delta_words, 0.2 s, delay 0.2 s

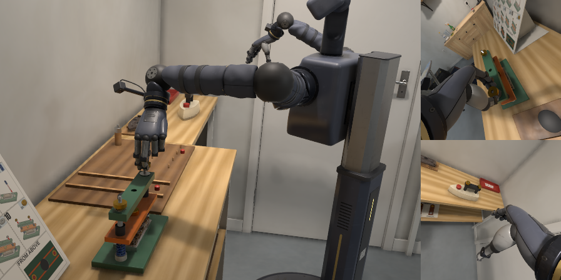R 238 342 2043, 0 100 0, -77 0 63, 96, tips 15 -12 123, 21 106 124, 4 106 125, -13 107 122, -28 104 102. L -141 444 1054, 0 100 0, 8 0 100, 21, tips 16 -27 124, 24 -62 125, 6 -64 125, -10 -43 56, -22 -42 50. Base. Camera 621, 2 33 94, 100 -6 0

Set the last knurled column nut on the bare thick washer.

R right 0 L down 9 close 15t501479494i498509497m499509496r500501500l501500500 B500500500
